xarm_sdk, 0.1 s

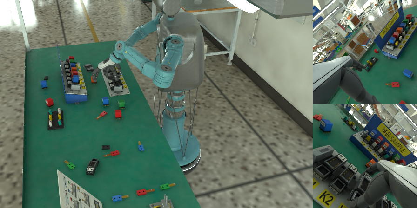R 437 -111 840, 0 -1 -100, 97 26 0, 82, tips 15 -2 125, 21 95 126, 4 95 125. L 441 321 1073, 0 0 -100, -100 0 0, 96, tips 15 11 123, 21 -105 125, 4 -105 125. Base. Camera 269 1815 1993, -6 -80 -59, -100 5 3
right.set_servo_cartesian([436.9, -111.0, 839.6, -179.9, 0.4, 105.1])
right.set_gripper_position(725)
right.move_thumb(15.4, -2.0, 124.9)
right.move_index(21.3, 94.6, 125.6)
right.move_middle(3.9, 95.1, 125.2)
left.set_servo_cartesian([441.2, 320.7, 1073.1, 179.9, -0.2, -90.0])
left.set_gripper_position(850)
left.move_thumb(15.1, 10.7, 123.1)
left.move_index(20.9, -104.5, 124.6)
left.move_middle(3.7, -105.3, 125.2)
base.move(0.0, 0.0, 0.0)

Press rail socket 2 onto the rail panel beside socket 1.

right.set_servo_cartesian([438.6, -107.5, 831.6, -180.0, 1.1, 105.1])
right.set_gripper_position(592)
right.move_thumb(15.7, 26.7, 124.8)
right.move_index(20.9, 75.6, 125.6)
right.move_middle(4.7, 85.0, 125.2)
left.set_servo_cartesian([441.2, 320.9, 1073.1, 179.9, -0.2, -90.0])
left.move_thumb(15.1, 10.8, 123.1)
left.move_index(20.9, -104.8, 124.3)
left.move_middle(3.8, -105.9, 125.2)
base.move(0.0, 0.1, 0.0)
